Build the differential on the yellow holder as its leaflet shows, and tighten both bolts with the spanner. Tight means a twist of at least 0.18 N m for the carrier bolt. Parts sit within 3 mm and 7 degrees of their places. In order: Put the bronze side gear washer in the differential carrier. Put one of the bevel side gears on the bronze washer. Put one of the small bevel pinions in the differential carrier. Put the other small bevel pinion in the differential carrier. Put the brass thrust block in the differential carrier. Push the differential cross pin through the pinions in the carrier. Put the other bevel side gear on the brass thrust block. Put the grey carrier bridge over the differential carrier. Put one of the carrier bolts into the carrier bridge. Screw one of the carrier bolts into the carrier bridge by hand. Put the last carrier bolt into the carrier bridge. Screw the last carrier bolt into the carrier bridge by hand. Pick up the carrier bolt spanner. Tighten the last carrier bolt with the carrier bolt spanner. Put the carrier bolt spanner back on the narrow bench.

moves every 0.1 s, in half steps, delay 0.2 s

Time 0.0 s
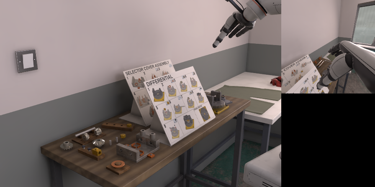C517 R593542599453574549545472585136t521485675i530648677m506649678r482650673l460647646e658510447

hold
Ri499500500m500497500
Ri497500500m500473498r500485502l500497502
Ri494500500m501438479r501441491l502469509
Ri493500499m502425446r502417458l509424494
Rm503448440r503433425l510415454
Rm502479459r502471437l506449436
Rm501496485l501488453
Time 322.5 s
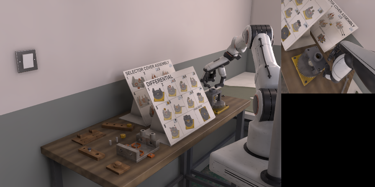C517 R605624671499600501401499516007t524546655i525587657m509561600r487557586l469555578e626540570

R500498496m500500502r500501503l501500504
R501502494t500503499i500498499m500500501r500500501l500500501
R502504492500502500500t500501500i500498500m500500501r500500501l500500501
Rt500502499i500498499m499500500r500500499l500500499
Rt501505498i501495498m500500496r500501496l501501497
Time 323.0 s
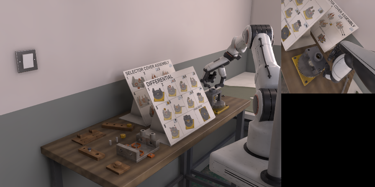C517 R605625670499600500401499517005t524548654i525587656m509562605r486557593l470555584e626539569

R501498498t501500500i500499500m500501500r500500501l501500500
Rt500502500i500497500m500500499r500500499l500500499
Rt499497502i499502502m500500503r500500503l500500502
hold
R499500497
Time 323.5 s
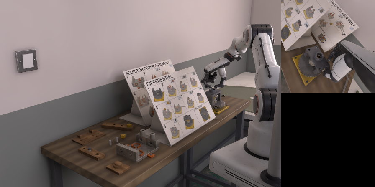C517 R605625670499600500402499517001t525550654i526584656m509561603r486557592l470556583e626539569

R499502497t500499500
R499504497
R499506497
R499506497503500499500
R499496497500500500500
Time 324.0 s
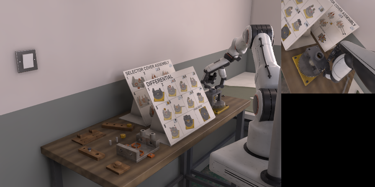C517 R605626670499600501402499517004t524548655i525585656m509561605r486557594l470556584e626539570

hold
hold
hold
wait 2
R500498496503498499500
R502496496
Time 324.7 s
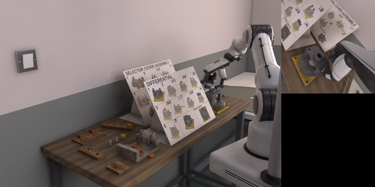C517 R605626670499600500402499517004t524548655i525586657m509562605r486557594l470556584e626539570

hold
Ri500499499
R499498497
hold
Rt500503500i500497500
Rt500505500i500495500
hold
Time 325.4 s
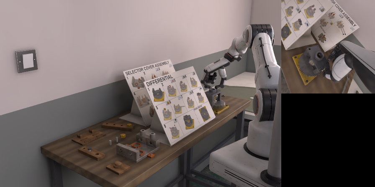C517 R605626670500600501401499516004t524548655i525585656m509562605r486557594l470556584e626539569

Rt500504500i501495500
Rt500503500i501495500
Rt500499500i500499500
Rt500501498i500497498m500500499r500500498l500500499
Rt501503497i501496496m500499495r500500496l501500496
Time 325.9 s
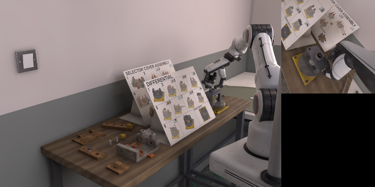C517 R605626670500600501401499516000t524552655i526580658m509562605r486557594l470556584e626539569

Ri501496497r500500496
Rt501505499i501495498m500500495r500500496l501501496
Rm500500495r500500496l501501496
Rr500500496
Rm500500496r500501496l500501497
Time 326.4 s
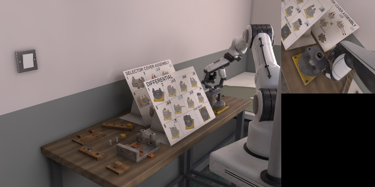C517 R605626670500600501401499516000t524552654i526581657m509561599r486557589l470557579e626539569

Rm500500496r500501496l500501497
hold
Rm500501496r499501496l500501497
hold
hold
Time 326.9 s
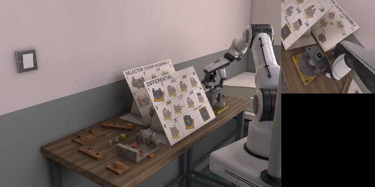C517 R605626670500600501401499516000t524553655i526581657m509561593r486558583l470558575e626539569

Ri501494497m500502498r500502499l500501499
hold
hold
Rt501504498r499502499
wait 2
Rt500502499i500499499m500500502r500499502l500500501
Rt500496500i500504500m500500503r501498503l500499502
Rt499495500i502505500m500499504r500499504l501499503
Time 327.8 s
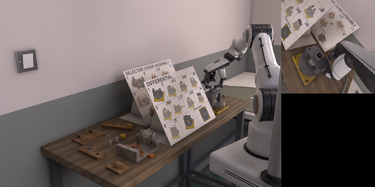C517 R605626670500600501401499516000t524552655i526581657m509564589r485561580l468560572e626539569

Rt494497500i506503500m500499504r500499503l501499503
Rt489502500i510498500r500500503
Rt488506500i511494500m500500502l501500502
Rt492507500i506494500m500500502r500500502
Rt499507500i501494500
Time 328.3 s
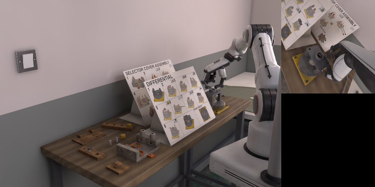C517 R605626670500600501401499516000t513551655i537582657m509563595r486560585l469558576e626539569

Rt504507499i496494498m500500502r500499501l500500501
Rt506506499i495493498r500499501
Rt506504499i496496499
Rt507503499i497497499r500500501l501500501
Rt508503498i497498498m500500501
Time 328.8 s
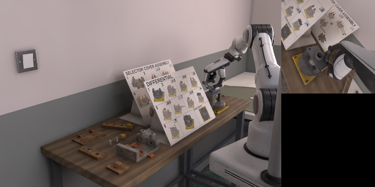C517 R605626670500600501401499516000t512558655i535575657m509563597r486558587l469558578e626539569

Rt509502498i496498498
Rt511502497i495498497
Rt513502498i495497497
Rt513503497i496497497r500500501
Ri497497498
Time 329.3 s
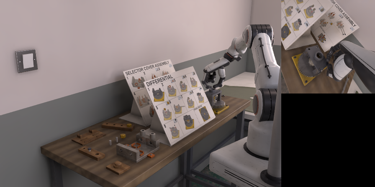C517 R605626671500600502401499516000t514555655i530578657m509563598r486559588l470558579e626539570

Rt512504497
Rt510497500i498502501
Rt510495500i499505501
Rt503495500i499505500
Rt496497500i503504500
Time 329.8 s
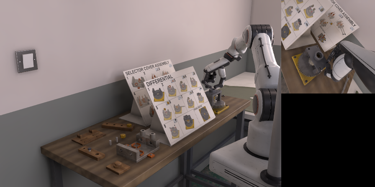C517 R605626670500600501401499516001t525550655i525582658m509563598r486559588l470558579e626539569

Rt490501500i508500500
Rt487505500i512495500
Rt489507500i510493500
Rt496506500i504493500
Rt502506499i498494499l500499501
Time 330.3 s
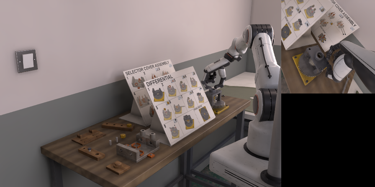C517 R605626670500600501401499516000t512553655i538580657m509563598r486559588l470558579e626539569

Rt506507499i495494498
Rt507505499
Rt506504499
Rt507503498i497497498
Rt508502498i496498498
Rt510502498i495498498
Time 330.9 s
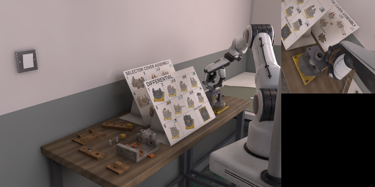C517 R605626670500600501401499516000t512558655i535575658m509563598r486559589l469557580e626539569

Rt512502498i495498497
Rt512503497i495497497
Rt512504497i496497498
Rt512504497
Rt511504498
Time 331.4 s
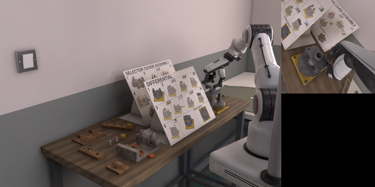C517 R605626671500600502401499516000t515555655i528579657m509563598r486559589l469557580e626539570

Rt510501498i500500499
Rt510496499i500504500
Rt507494500i499506501
hold
hold
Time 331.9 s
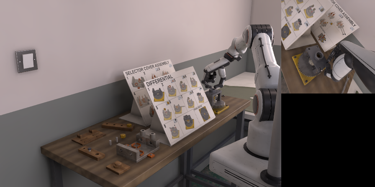C517 R605626670500600501401499516000t525552654i526582657m509563598r486559589l469557580e626539569

Rt499499500i501501500
hold
Rt500501500i499500500
Rt500500499i499500499m500499505r500499502l500499502
Rm500500503r500500503l500500502
Rm500500503r500500503l500500502
R499498497t500498501i500502500m499500503r500500503l501500502
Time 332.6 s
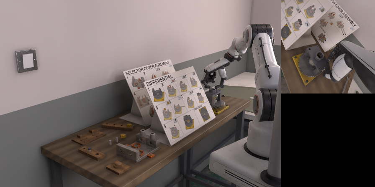C517 R605626670500600501401499516004t525548654i525585657m509562601r486558590l469557581e626539569

hold
R499500497m500500503r500499502l501499501
Rt500499500l500499501
Rl500499501
hold
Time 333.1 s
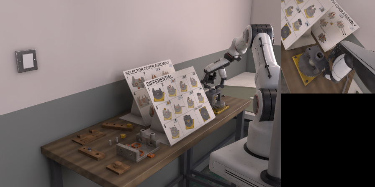C517 R605626670500600501401499516007t525546655i525588657m509562605r486557594l470556584e626539569

R499500497
hold
hold
R499500497
hold
R499498497
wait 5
Rt500501500i500498500
Rt500505500i501495500
Ri501495500
R502498496t500504500i500499499
Rt500499500
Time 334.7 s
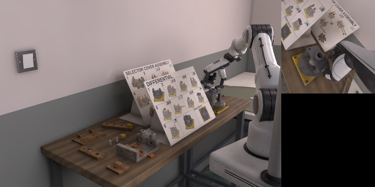C517 R605626670500600501401499516003t525549655i526585658m509562605r486557594l470556584e626539569

R502500496t500500499i500496498m500500499r500500499
R499500497t500502498i501493497m500500496r500500496l501501497
R499500497t501505498i502491497m500499495l501501496
R502502496m500500495r500500496
R502502496m500500495r500500496l501501497
